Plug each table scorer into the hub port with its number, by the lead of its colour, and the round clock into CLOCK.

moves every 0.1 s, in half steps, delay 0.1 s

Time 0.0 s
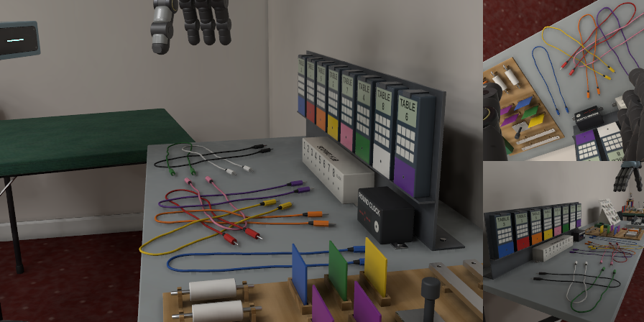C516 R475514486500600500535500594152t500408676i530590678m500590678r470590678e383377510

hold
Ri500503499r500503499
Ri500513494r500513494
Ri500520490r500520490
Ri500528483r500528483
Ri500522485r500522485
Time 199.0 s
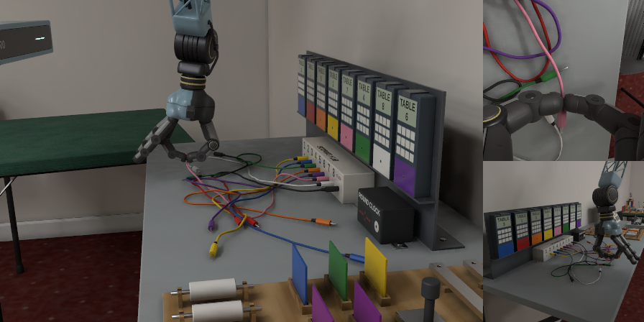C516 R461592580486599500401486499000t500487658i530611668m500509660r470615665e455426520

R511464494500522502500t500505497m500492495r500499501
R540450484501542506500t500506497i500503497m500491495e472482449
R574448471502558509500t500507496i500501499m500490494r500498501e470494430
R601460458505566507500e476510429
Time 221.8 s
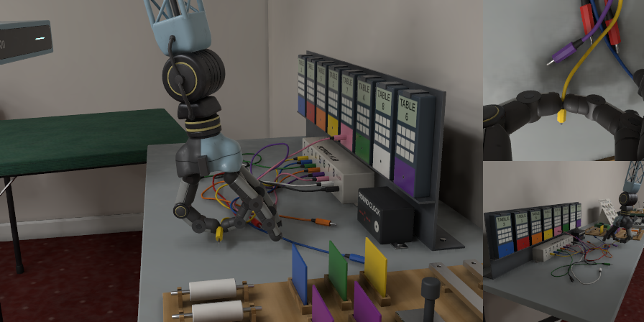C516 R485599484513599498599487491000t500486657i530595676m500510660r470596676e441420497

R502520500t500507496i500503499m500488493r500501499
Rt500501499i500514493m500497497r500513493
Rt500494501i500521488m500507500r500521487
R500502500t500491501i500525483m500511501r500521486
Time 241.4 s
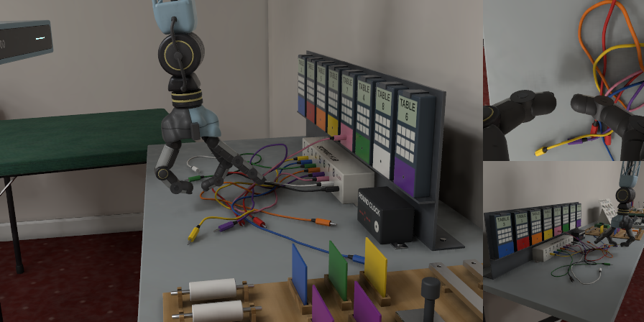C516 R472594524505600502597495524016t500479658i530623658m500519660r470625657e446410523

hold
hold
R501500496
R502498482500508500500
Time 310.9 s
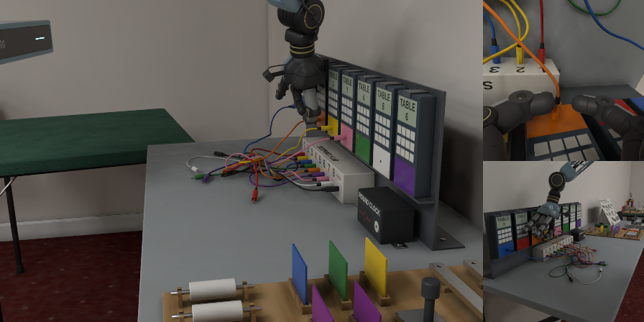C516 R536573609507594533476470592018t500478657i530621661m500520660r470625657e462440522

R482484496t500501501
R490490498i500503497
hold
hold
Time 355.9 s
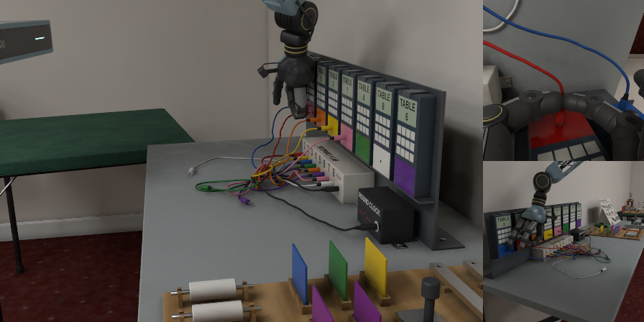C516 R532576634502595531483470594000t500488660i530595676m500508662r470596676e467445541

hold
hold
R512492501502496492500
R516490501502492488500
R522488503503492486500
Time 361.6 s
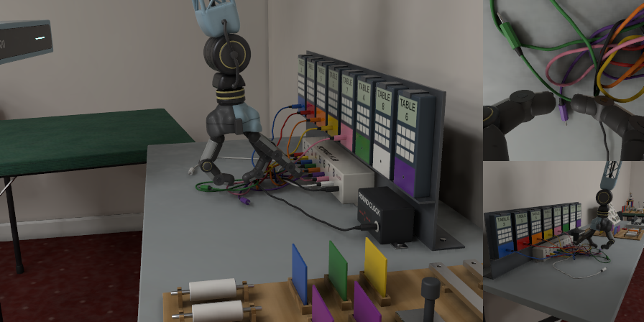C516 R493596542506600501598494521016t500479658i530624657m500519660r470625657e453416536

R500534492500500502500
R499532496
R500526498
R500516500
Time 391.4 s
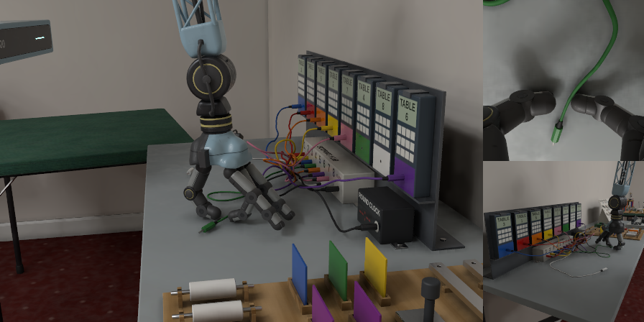C516 R486603509505600498590494456017t500479658i530621660m500519660r470625657e452422519

R504484499i500504496
R508470502500504500500i500501499
R518464512500518500500
R524468521500528500500
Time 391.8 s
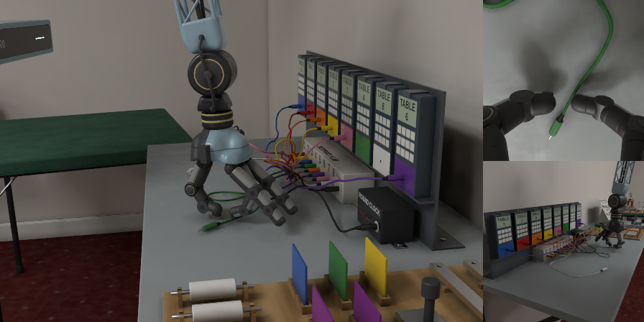C516 R487600509505600498589494455017t500479658i530625657m500519660r470625657e451419519

R522480523500528502500
R515488517500520502500
R507496508500510500500
hold
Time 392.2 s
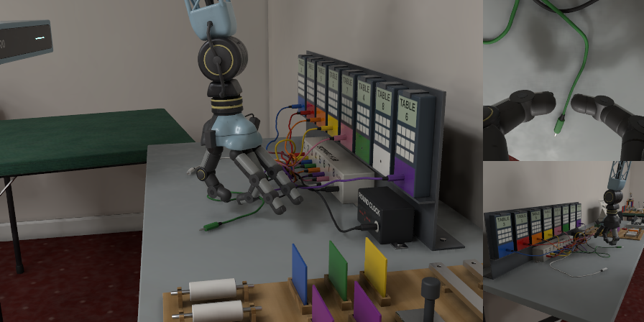C516 R491595513504600497580495440017t500479658i530625657m500519660r470625657e451416526

hold
hold
R493504486500504500500
R482508470500508500500
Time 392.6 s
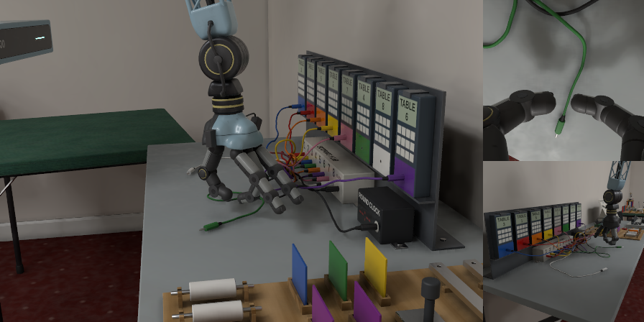C516 R491595513504600497579495439017t500479658i530625657m500519660r470625657e451416526

R470514451502510500500
R465518443502512500500
R472524457
R486528479500504500500t500502500m500498500
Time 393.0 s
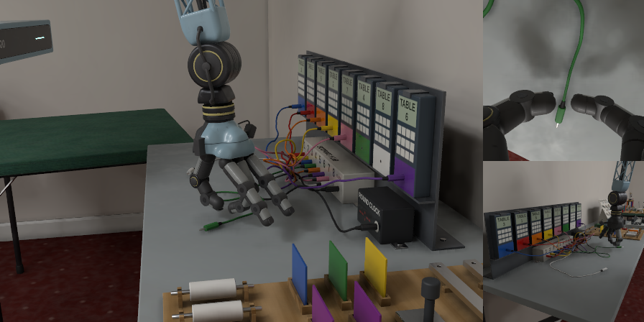C516 R486598504504600497575495434017t500479658i530625657m500519660r470625657e450418519

R497528493t500505500m500495500
R500524498m500495500
R498516500t500504500m500495500
Rt500504500m500495500
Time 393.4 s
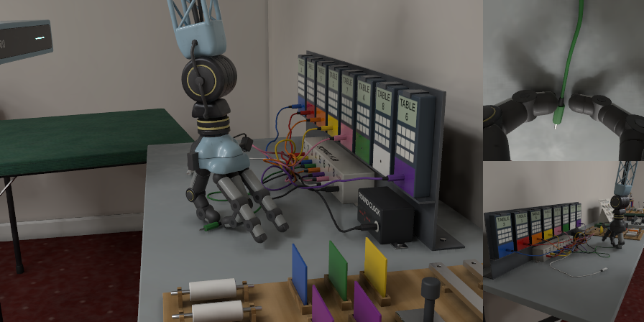C516 R484603501504600497573495432010t500482658i530625657m500515660r470625657e452422516

Rm500495500
R500504498m500495500
R500502498t500501499i500499501m500495497r500499501
R500500500t500507495i500495504m500485490r500495504
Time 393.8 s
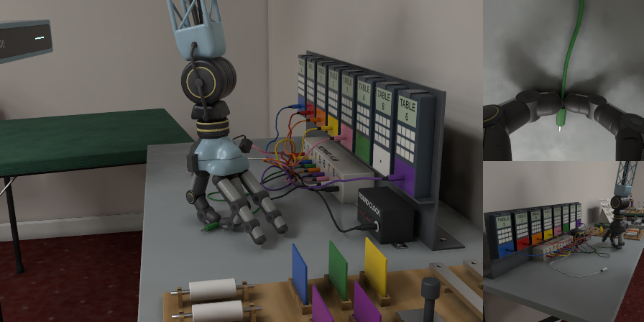C516 R484603502504600497573495432002t500485657i530625657m500511660r470625657e452423516

R500494500498500498500t500512494i500493506m500480487r500493506
R500484502497500497500t500509495i500493506m500485491r500492506
R500470502495500495500t500507497i500492506m500489494r500492506
R502464502493500492500t500505498i500492506m500492496r500492506
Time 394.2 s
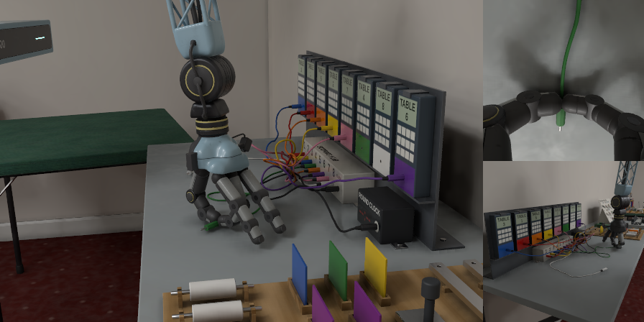C516 R484602501505600496573494432000t500486657i530619662m500508659r470618662e452421517

R501464504493500492500t500502499m500496498
R501472504493500494500i500496502m500496498r500495503
R502484502i500499500r500499501
R502494502
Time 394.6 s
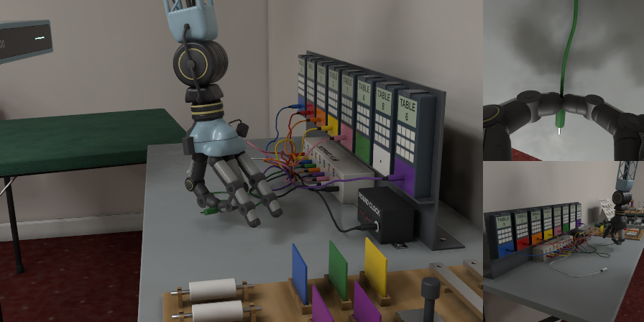C516 R484595502510599492573487433000t500486657i530611668m500508659r470611668e450415523

Rt500503498i500500501m500494497
Rt500504499i500498501m500493497r500498501
R500498500500498500500
R500486500498490498500t500505498i500499500m500492496r500496502
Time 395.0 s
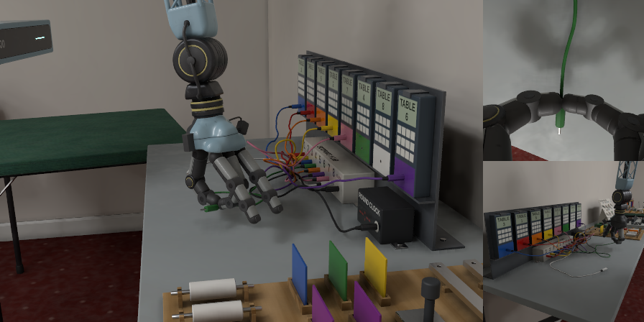C516 R485594502510599491573487433000t500486657i530611668m500508659r470610668e450414524

R502470500498478498500t500506497i500497502m500491495r500496502
R510454508498456498500t500507496i500496503m500490494r500496502
R521448515498436498500i500495503m500489493r500497502
R536454522499424496500i500498501m500488493r500499501
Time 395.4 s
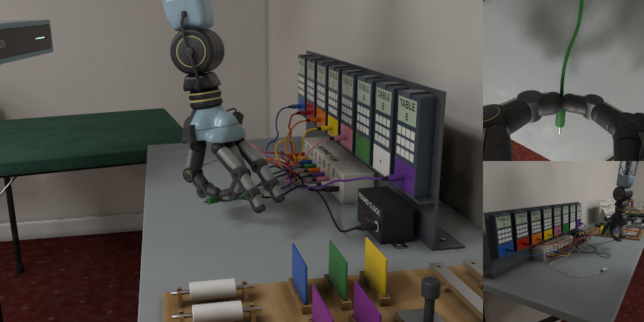C516 R486589503513599492583485446000t500487658i530607670m500508660r470606670e446410523

R547464528499420494500t500508496
R556474532499418494500t500508495i500502499m500487492r500501499
R560482535501418494500t500509495i500502499m500486491r500502499e470514412
R560486535503418495500i500503498m500485491r500503499e470530393
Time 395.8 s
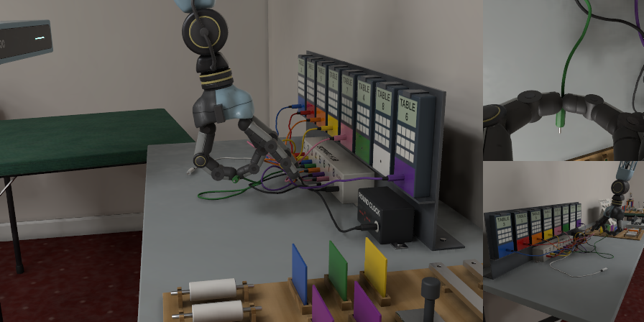C516 R495581509519598499598481500000t500487658i530605671m500508660r470605671e439405513

R560486533503418495500t500510494m500484490r500502499e468544383
R562484536506418493500i500501499e468558381
R564484536506420493500t500511494m500483489e472576384
R562484536507420495500e480590393
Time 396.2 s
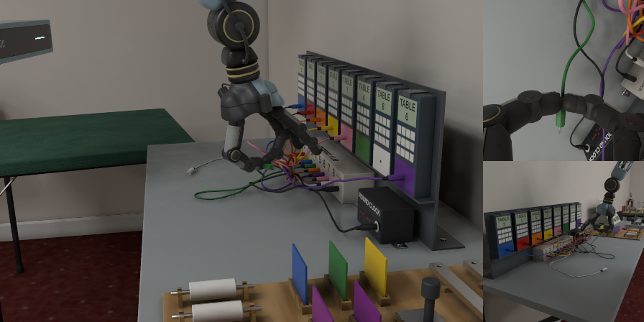C516 R507578517518598512581478555000t500487658i530607670m500508660r470607670e433413492

R564484536507418497500t500512493i500499501m500481488r500499501
R568486537507418497500
R570490537509420498500t500513492i500498501m500479486r500498501
R576498535509424498500
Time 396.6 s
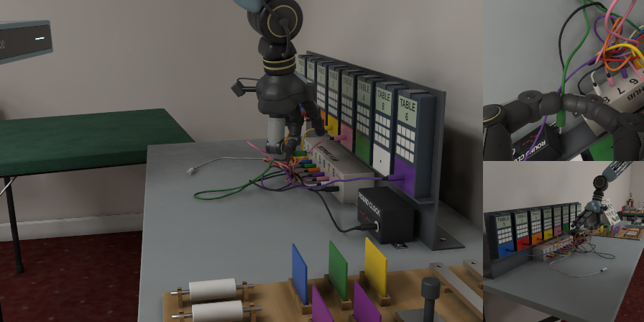C516 R521574524509597524536474590000t500487658i530607670m500508661r470607670e432432475

R580504529506432499500t500514491i500498501m500478485r500498501
R569510523504450499500
R552510517502470498500t500515491i500498502m500477484r500498501
R527506506500486498500t500515490i500497502m500476483r500498501
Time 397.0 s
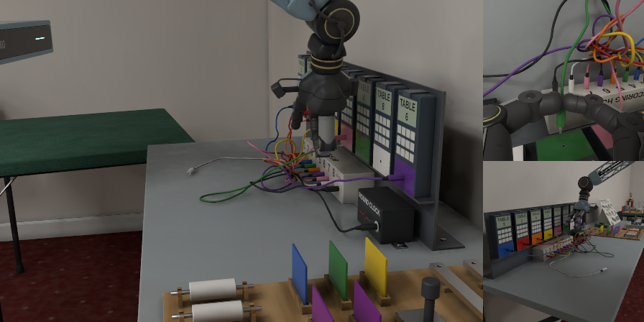C516 R536575531496595531490469595000t500487658i530605671m500508661r470605671e442453476

R510502502
Ri500496502r500496502
Rt500511493i500494503m500481488r500492504
Rt500510494i500494503m500484490r500492504
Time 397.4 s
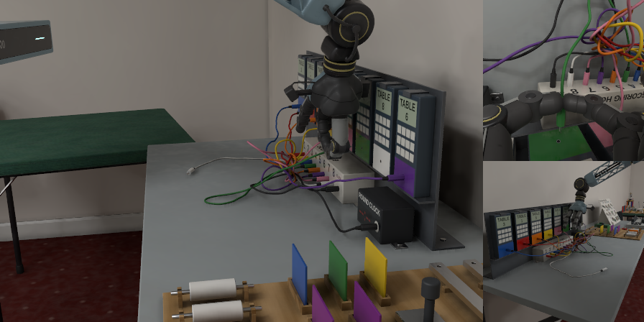C516 R539576531495595531484469594000t500488658i530602673m500508661r470602672e445457478

Ri500495502
Ri500497501
hold
hold
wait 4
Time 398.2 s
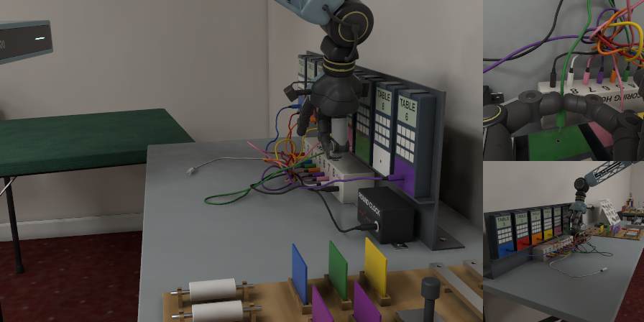C516 R539576531495595531484469594000t500487658i530595676m500508661r470595676e445456478

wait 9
R510500502
R518502502
R524504503
R522504503e512522509
R516504503e509518506
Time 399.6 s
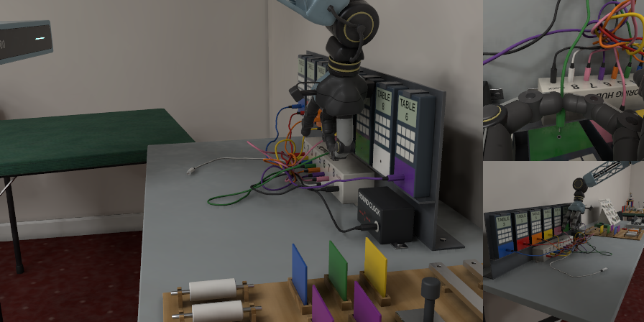C516 R542576532495595531484469594000t500487658i530595676m500508661r470595676e447458480

R511506504
R509506504
R509508504
R508506502t500512493m500481488
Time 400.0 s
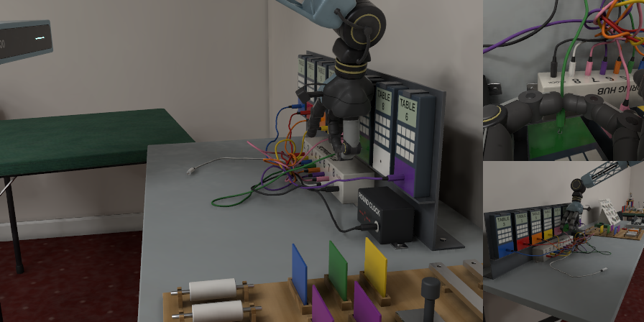C516 R545577532495595531484469594000t500487658i530595676m500508661r470595676e448461481

R508504502t500514491m500478485
R508498502500500500500t500515490m500475483
R510494500500500498500t500517488m500473479
R510490500500500498500t500519487m500470477
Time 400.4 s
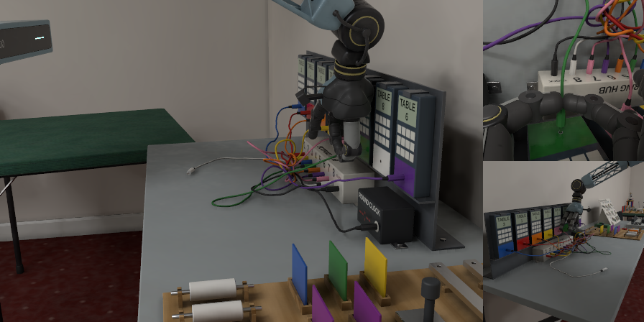C516 R546578532497595531484469594000t500488659i530595676m500508661r470595676e448461481

R510486500501500496500t500520486m500469475
R510486500501500494500
R513484499500500492500t500521485
hold
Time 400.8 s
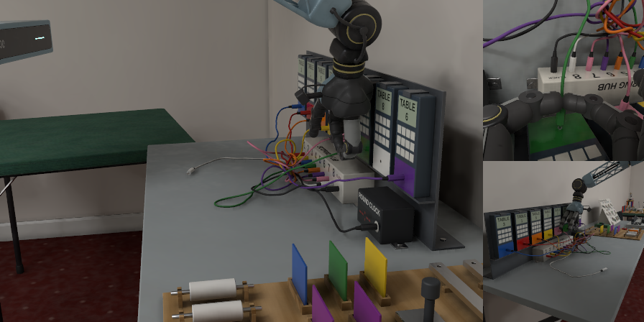C516 R547576532500595532483469594000t500488659i530595676m500508662r470595676e447460480

hold
hold
hold
hold
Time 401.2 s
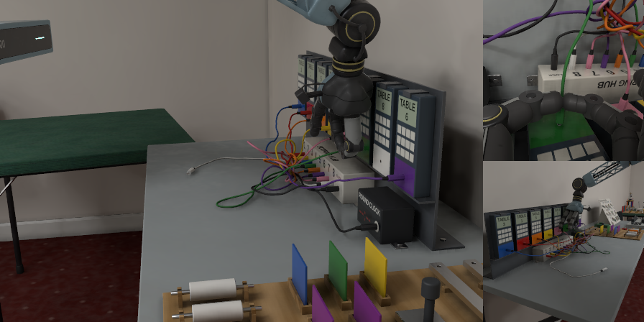C516 R547576532501595531483469594000t500488660i530595676m500508662r470595676e447459480

hold
hold
hold
R510492500502496492500
R514490501502492488500
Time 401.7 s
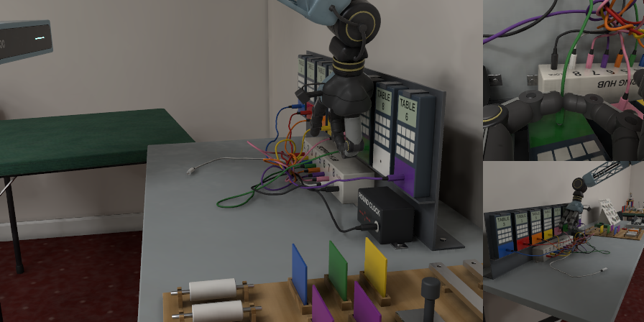C516 R547576532502595531482469594000t500488660i530595676m500508662r470595676e447459480

R520488500503492486500
R526488503502494488500m500468474
R522488503
R522488503
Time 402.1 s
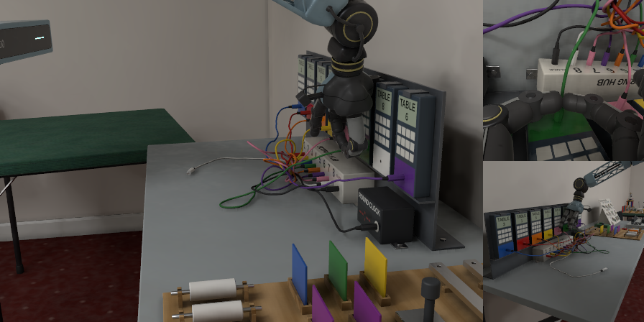C516 R548575532505594533476469592000t500487660i530595676m500508662r470595676e445460478

R522488503501500494500
hold
hold
R512492501
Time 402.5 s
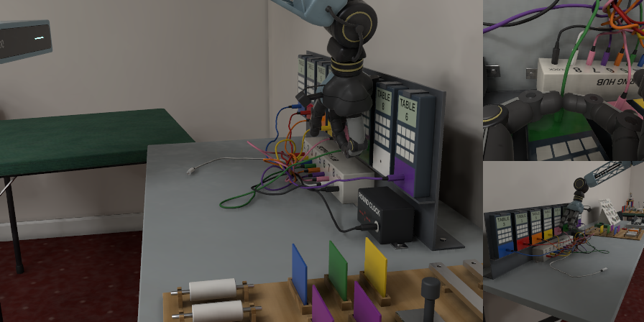C516 R548575532506594533476469592000t500487660i530595676m500508662r470595676e445460478

R504496501
R500496500
R498496500
Rt500515488i500508496m500477482r500508496
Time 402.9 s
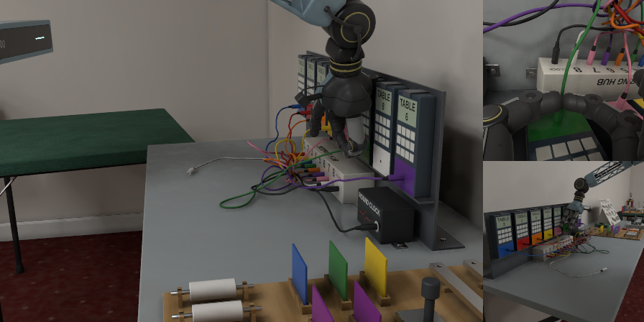C516 R548575532507594533475469592000t500487660i530595676m500508662r470595676e445459477

R500494500t500503494i500520489m500495493r500517491
Rt500493498i500522487m500509498r500522487
Rt500492498i500520487m500512499r500519487
R500492500t500492499i500513489m500513501r500514489
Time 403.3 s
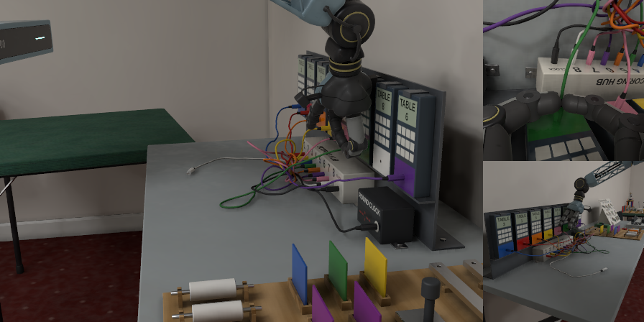C516 R548575533507594533475469592003t500484658i530614665m500510659r470613666e444459477

R496492499t500494499i500508493m500506501r500509492
R492488498t500498499
R486482497t500501500
R482480498m500499500
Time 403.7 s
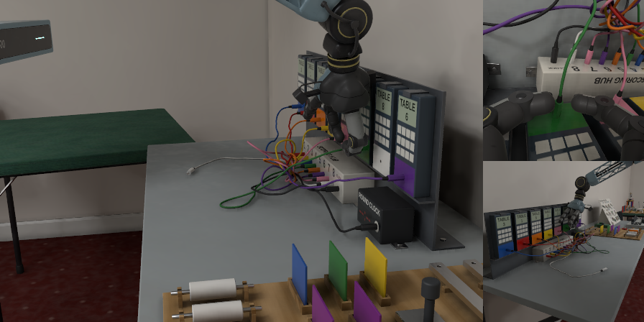C516 R547573532508594533475469592018t500478657i530624657m500519660r470624657e443457476

R482482498
hold
R496498499
hold
